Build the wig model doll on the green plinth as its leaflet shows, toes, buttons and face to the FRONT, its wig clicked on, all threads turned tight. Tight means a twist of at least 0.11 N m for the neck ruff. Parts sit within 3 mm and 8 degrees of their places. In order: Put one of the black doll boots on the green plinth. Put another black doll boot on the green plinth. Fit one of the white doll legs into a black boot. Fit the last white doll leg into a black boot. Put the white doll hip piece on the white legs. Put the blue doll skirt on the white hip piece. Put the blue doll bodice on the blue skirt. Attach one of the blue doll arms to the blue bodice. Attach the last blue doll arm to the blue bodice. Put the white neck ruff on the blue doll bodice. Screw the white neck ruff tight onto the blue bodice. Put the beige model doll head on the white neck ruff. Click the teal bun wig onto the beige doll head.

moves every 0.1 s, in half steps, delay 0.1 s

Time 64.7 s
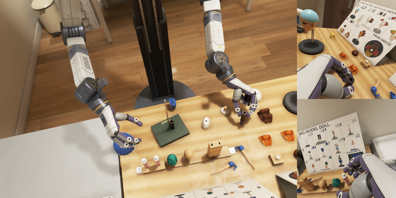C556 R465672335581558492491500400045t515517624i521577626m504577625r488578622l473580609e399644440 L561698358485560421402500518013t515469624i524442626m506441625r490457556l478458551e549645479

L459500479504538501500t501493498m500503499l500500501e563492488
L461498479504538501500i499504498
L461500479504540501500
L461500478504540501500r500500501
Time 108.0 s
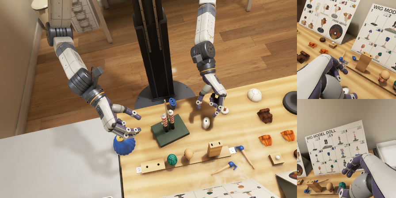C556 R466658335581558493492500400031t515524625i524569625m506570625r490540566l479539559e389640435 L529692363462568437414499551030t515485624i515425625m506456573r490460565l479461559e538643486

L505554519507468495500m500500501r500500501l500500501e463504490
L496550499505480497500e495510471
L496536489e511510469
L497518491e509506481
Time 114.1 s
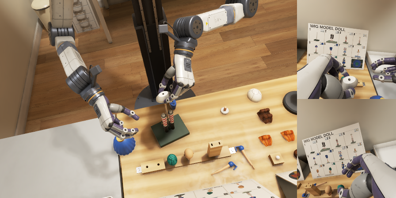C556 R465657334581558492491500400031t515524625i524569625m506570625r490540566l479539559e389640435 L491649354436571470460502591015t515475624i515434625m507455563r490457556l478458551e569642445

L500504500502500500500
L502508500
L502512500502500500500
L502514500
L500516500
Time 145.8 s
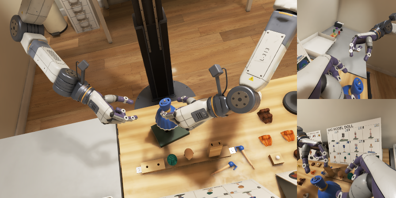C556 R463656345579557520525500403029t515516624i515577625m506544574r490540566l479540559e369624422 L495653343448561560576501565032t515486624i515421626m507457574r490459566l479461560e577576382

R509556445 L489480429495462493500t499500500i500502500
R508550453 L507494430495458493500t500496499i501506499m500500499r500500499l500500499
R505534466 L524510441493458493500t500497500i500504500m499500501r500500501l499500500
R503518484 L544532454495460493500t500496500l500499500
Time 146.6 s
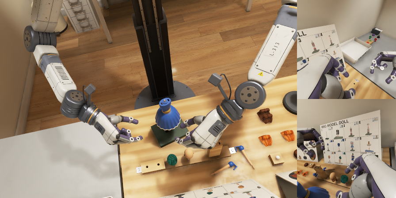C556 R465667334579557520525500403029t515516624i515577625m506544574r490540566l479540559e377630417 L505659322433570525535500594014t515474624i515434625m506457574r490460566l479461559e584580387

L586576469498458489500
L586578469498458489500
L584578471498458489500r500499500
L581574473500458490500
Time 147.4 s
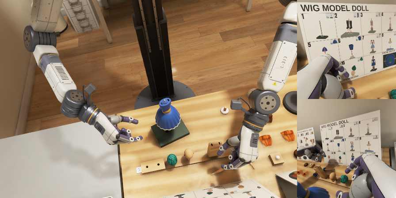C556 R465667334579557520525500403029t515516624i515577625m506544574r490540566l479540559e377630417 L535688311439579488480499598015t515474624i515432626m506456574r490460566l479461560e589602401

L523566518501462492500
L508564513501474494500
L497554504
L492532497498496498500
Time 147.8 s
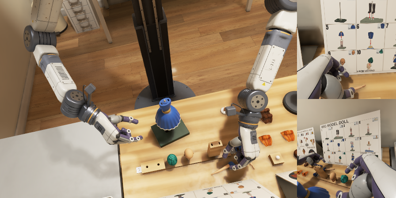C556 R465667334579557520525500403029t515516624i515577625m506544574r490540566l479540559e377630417 L540700314447582477460500592015t515474624i515432626m506456574r490460566l479461560e585615408

hold
hold
hold
hold
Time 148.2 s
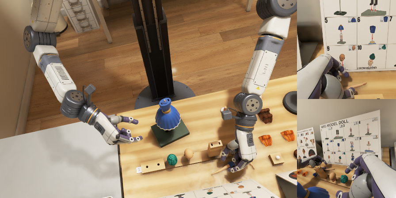C556 R465667334579557520525500403029t515516624i515577625m506544574r490540566l479540559e377630417 L539703313448582476459501591015t515474624i515432626m506456574r490460566l479461560e583617408

L494514499500498498500
L488526496499498496500
L483532495499498496500e466524497
L487528494e468520497
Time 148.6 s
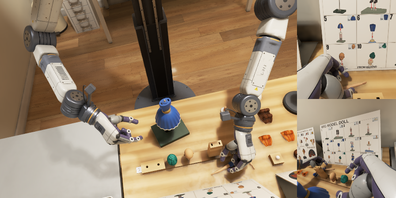C556 R465667334579557520525500403029t515516624i515577625m506544574r490540566l479540559e377630417 L538706313449583475458502591015t515474624i515432626m506456574r490460566l479461560e579620408

L490526496e472518498
L494524499e474518500
L496514499e484510501
L496506499e492506501
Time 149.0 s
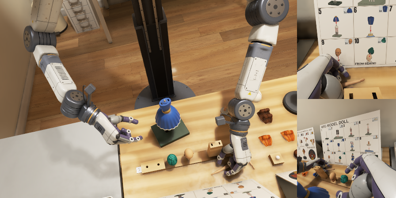C556 R465667334579557520525500403029t515516624i515577625m506544574r490540566l479540559e377630417 L536711312450583475458502591015t515474624i515432626m506456574r490460566l479461560e575623408

Le498502500
hold
hold
hold
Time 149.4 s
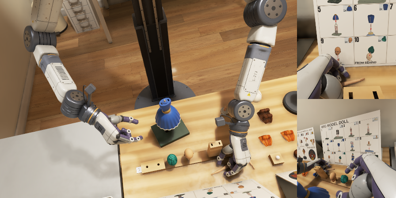C556 R465667334579557520525500403029t515516624i515577625m506544574r490540566l479540559e377630417 L536711312450583475458502591015t515474624i515432626m506456574r490460566l479461560e575623408

L498502500
L498504500
L498506500t500501500
L498506500
L498506502
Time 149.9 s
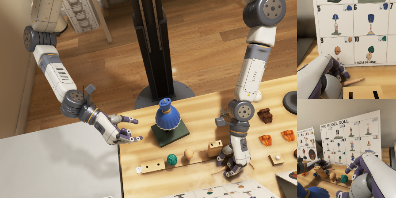C556 R465667334579557520525500403029t515516624i515577625m506544574r490540566l479540559e377630417 L536712312449583475458502591015t515474624i515432626m506456574r490460566l479461560e574623408

L500500500
hold
hold
hold
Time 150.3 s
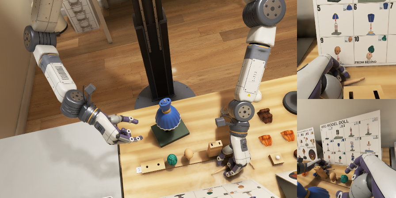C556 R465667334579557520525500403029t515516624i515577625m506544574r490540566l479540559e377630417 L536712312449583475458502591015t515474624i515432626m506456574r490460566l479461560e574623408

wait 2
L498500502t500496501i500506500
Lt500496500
Lt500495500i500507500
Lt500494500i501507500
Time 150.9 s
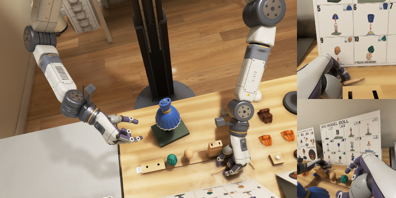C556 R465667334579557520525500403029t515516624i515577625m506544574r490540566l479540559e377630417 L536712312450583475458502591010t515471625i516437626m506456574r490460566l479461560e574623408

Li501507500
Lt500495500i501507500
Lt499494499i500507499
Lt499496499i500504499
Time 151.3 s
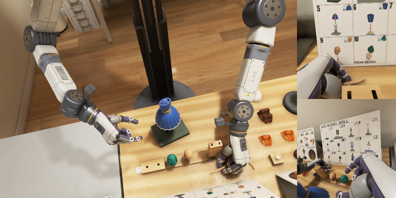C556 R465667334579557520525500403029t515516624i515577625m506544574r490540566l479540559e377630417 L536712312450583475458502591001t516466625i516445627m506456574r490460566l479461560e574624408

Lt500495498i501507497r500500499
Lt501491497i502510496m500500497r500500497l500500498
Lt501487496i502513495
Li502511496m500500497r500500497l500500497
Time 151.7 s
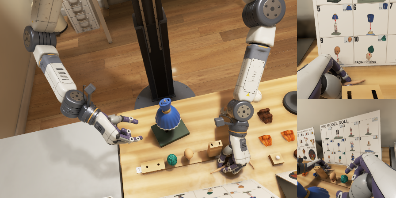C556 R465667334579557520525500403029t515516624i515577625m506544574r490540566l479540559e377630417 L536712312450583475458502591000t515466624i517447625m506456573r490460565l479461558e574624408

L500496500m500500497r500500497
L500484498m500500497l501500498
L500472498m500500497r500500497l500500498
L502468498
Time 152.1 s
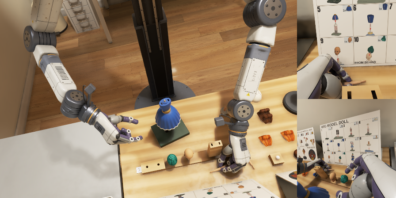C556 R465667334579557520525500403029t515516624i515577625m506544574r490540566l479540559e377630417 L536710312450583475458502591000t514465624i517447626m506456569r491460561l479461556e576622408

L500472500t503488496m501500497r500500497l500500498
L500484500
Lm500500497r499499498l500499498
hold
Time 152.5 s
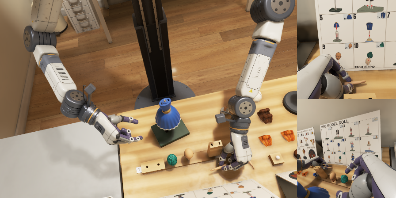C556 R465667334579557520525500403029t515516624i515577625m506544574r490540566l479540559e377630417 L536705312450583475458502591000t515464624i517447626m507456566r491460558l479460553e579620407

Lm500499498r500499498l500499498
L500498500
L506484501501508492500
L516466501505518483500t503488496m500500499r499498499l500499499
L527450498506526475500
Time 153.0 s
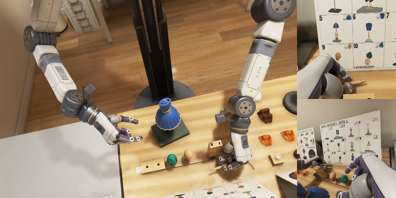C556 R465667334579557520525500403029t515516624i515577625m506544574r490540566l479540559e377630417 L536704312452584477461503592000t515464624i517447626m507455563r490459556l478459551e582615405

L528446501508530473500
L528444504509530471500
L525444506509530471500
L519446509509532469500e504388448
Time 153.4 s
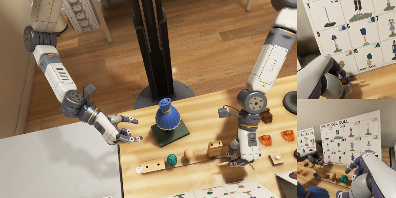C556 R465667334579557520525500403029t515516624i515577625m506544574r490540566l479540559e377630417 L542694313465593489479504598000t515464624i517447626m507455563r490457556l478458551e588596396

L513448510507532469500e494392450
L506450515505532468500e490404460
L499454520505532470500e494424475
L492454525503532470500e502442488
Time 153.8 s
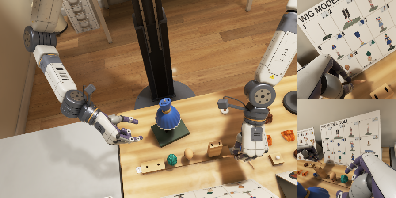C556 R465667334579557520525500403029t515516624i515577625m506544574r490540566l479540559e377630417 L545684316483598498500502600000t515464624i517447626m507455563r490457556l478458551e588579389

L483458528501530470500e507458497
L475462532499530469500e508472501
L466464537499532469500e511484506
L458468544497532469500e511496508
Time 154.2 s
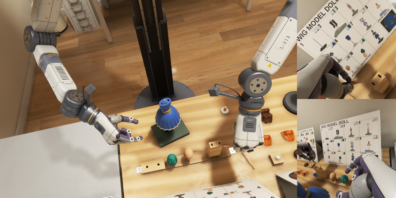C556 R465667334579557520525500403029t515516624i515577625m506544574r490540566l479540559e377630417 L543677321503600499521500598000t515464624i517447626m507455563r490457556l478458551e590572390

L454468545495530471500e509504508
L452468549493530470500e504498503
L452472549493530470500e493490493
L449472551492532472500e491496492
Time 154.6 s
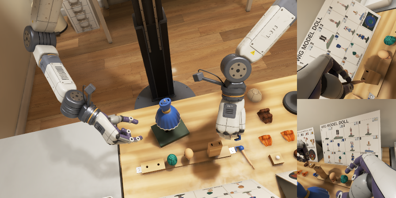C556 R465667334579557520525500403029t515516624i515577625m506544574r490540566l479540559e377630417 L535670330522597493540498592000t515464624i517447626m507455563r490457556l478458551e591572390

L449472551490530472500e489504492
L451472551488530474500
L451472551486530473500
L451472551486530473500
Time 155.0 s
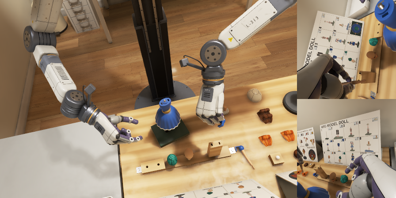C556 R465667334579557520525500403029t515516624i515577625m506544574r490540566l479540559e377630417 L526665339536591480557495582000t515464624i517447626m507455563r490457556l478458551e588572388

L451472551484530473500t504488496
L451474551482530475500e471508481
L453474553481532477500e476520488
L455474554481530479500
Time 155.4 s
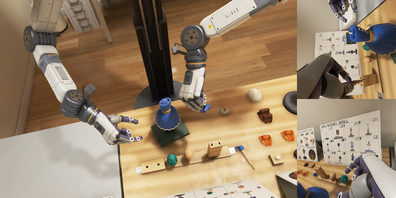C556 R465667334579557520525500403029t515516624i515577625m506544574r490540566l479540559e377630417 L517659348546581462571492570000t517464624i517447626m507455563r490457556l478458551e583573385

L455474554479530478500
L455476552479530476500e460522481
L453476551479532476500e464526484
L460492544483528479500e473542494
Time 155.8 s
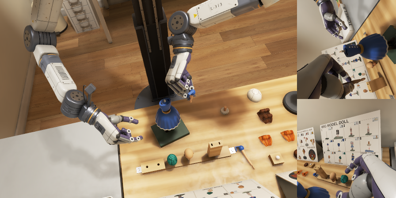C556 R465667334579557520525500403029t515516624i515577625m506544574r490540566l479540559e377630417 L508653358547567443583489555000t517464624i517447626m507455563r490457556l478458551e576577382

L472514538484524483500e480552501
L479540519490514488500t500488496e483562507
L480554501e489570516
L476552488e489564516
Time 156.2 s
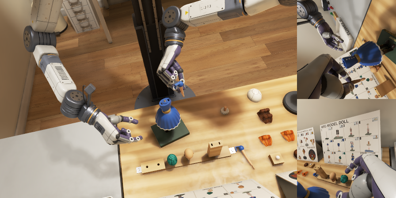C556 R465667334579557520525500403029t515516624i515577625m506544574r490540566l479540559e377629417 L502656363545557431588485544000t517464624i517447626m507455563r490457556l478458551e572588383

L474538486
L477518490
hold
hold
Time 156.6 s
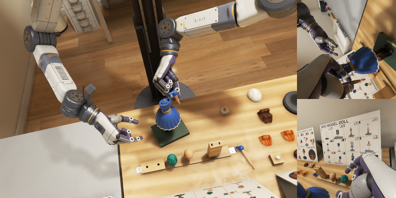C556 R465667334579557520525500403029t515516624i515577625m506544574r490540566l479540559e377630417 L498663361545557431588485545000t516464624i517447626m507455563r490457556l478458551e570594384

hold
hold
L500500498503506496500
L501498496508510491500
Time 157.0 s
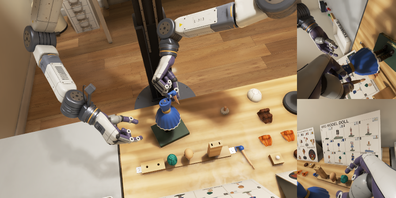C556 R465667334579557520525500403029t515516624i515577625m506544574r490540566l479540559e377630417 L498663361545557431588485544000t516464624i517447626m507455563r490457556l478458551e570594384

L503496496508510489500
L503496496508506491500
L500498498505504495500
hold
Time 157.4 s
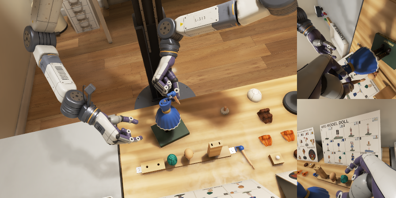C556 R465667334579557520525500403029t515516624i515577625m506544574r490540566l479540559e377630417 L498662360544558431589477538000t516464624i517447626m507455563r490457556l478458551e570590382

L500500500
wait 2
L500502500
L500506502500498498500
L500510502
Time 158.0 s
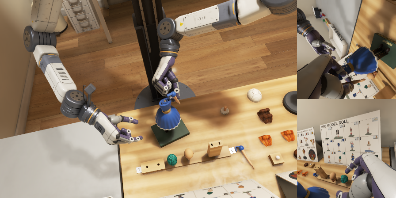C556 R465667334579557520525500403029t515516624i515577625m506544574r490540566l479540559e377630417 L498662360544558431589476538000t516464624i517447626m507455563r490457556l478458551e570590382

L500512502
L500512500
L500512500
L500512500
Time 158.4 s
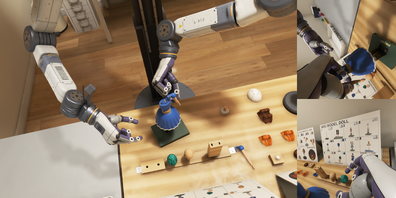C556 R465667334579557520525500403029t515516624i515577625m506544574r490540566l479540559e377630417 L498665360545557432589476538000t516464624i517447626m507455563r490457556l478458551e569592383

L500512500
L500512500
L500512500e494502499
L500512500
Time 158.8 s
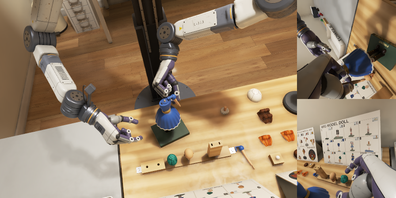C556 R465667334579557520525500403029t515516624i515577625m506544574r490540566l479540559e377630417 L498667360545557432589476539000t516464624i517447626m507455563r490457556l478458551e569593383

L500512500
L500510500
L500506500
hold
